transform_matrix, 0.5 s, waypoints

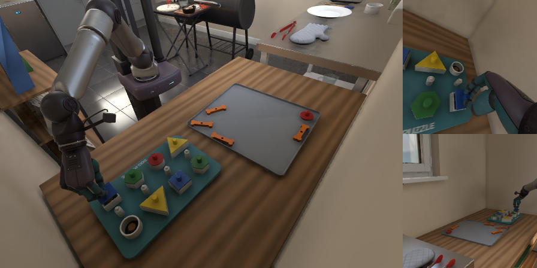R 598 -427 89, 0 1 -100, 90 -43 0, 7, tips 15 35 124, 24 58 125, 7 55 124, -10 43 56, -22 42 51. Base. Camera 1000 -356 564, -56 41 -72, 64 77 -7
matrix: 0.431 0.902 -0.001 0.598 0.902 -0.431 0.006 -0.427 0.005 -0.003 -1.000 0.089; gripper: 0.007; thumb: 0.015 0.035 0.124; index: 0.024 0.058 0.125; middle: 0.007 0.055 0.124; ring: -0.010 0.043 0.056; little: -0.022 0.042 0.051
base: 0.000 0.000 0.000

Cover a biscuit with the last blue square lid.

matrix: 0.431 0.902 -0.001 0.598 0.902 -0.431 0.006 -0.428 0.005 -0.003 -1.000 0.082; gripper: 0.000; thumb: 0.018 0.045 0.121; index: 0.022 0.049 0.123; middle: 0.007 0.054 0.124; ring: -0.011 0.044 0.056; little: -0.021 0.042 0.051
